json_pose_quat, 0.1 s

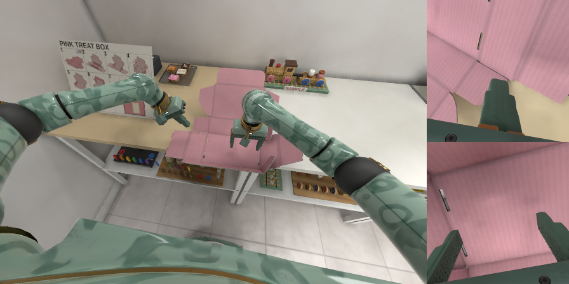R 496 -52 826, -2 -1 -100, -3 100 -1, 90. L 542 191 857, 14 -48 -86, -8 86 -50, 0. Base. Head 10 55. Camera 149 13 1331, 56 10 -82, 17 -99 0
{"right": {"position": [0.496, -0.052, 0.826], "rotation": [0.008, 0.015, -1.000, 0.004], "gripper": 0.090}, "left": {"position": [0.542, 0.191, 0.857], "rotation": [0.056, -0.056, 0.964, -0.254], "gripper": 0.000}, "base": [0.000, 0.000, 0.000], "head": [0.169, 0.967]}

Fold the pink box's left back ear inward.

{"right": {"position": [0.497, -0.052, 0.800], "rotation": [0.004, 0.015, -1.000, 0.004]}, "left": {"position": [0.581, 0.212, 0.836], "rotation": [0.063, -0.067, 0.937, -0.337]}}
